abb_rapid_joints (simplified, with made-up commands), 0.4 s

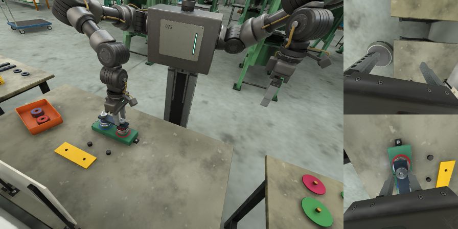R joints 107 15 -121 101 -61 11 -94, 520 -138 101, 1 0 -100, 100 -2 1, 36. L joints 152 45 -138 112 -77 37 -142, 440 390 338, 0 0 -100, 96 -28 0, 110. Torso joints 707. Base. Camera 981 189 612, -74 -16 -65, -29 95 10
T_ROB_R: MoveAbsJ [107.4,15.4,-120.8,101.2,-61.1,11.2,-94.4], v10, fine, tool0;
T_ROB_R: g_MoveTo 36.3;
T_ROB_L: MoveAbsJ [152.0,44.6,-138.1,112.5,-76.9,37.3,-142.1], v10, fine, tool0;
T_ROB_L: g_MoveTo 110.0;
Set_torso [706.9];
Set_base [0.0,0.0,0.0];

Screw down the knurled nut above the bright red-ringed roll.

T_ROB_R: MoveAbsJ [107.9,17.4,-120.1,107.9,-61.6,8.8,-90.5], v80, fine, tool0;
T_ROB_R: g_MoveTo 35.6;
T_ROB_L: MoveAbsJ [151.9,44.7,-138.3,112.4,-76.9,37.2,-142.3], v10, fine, tool0;
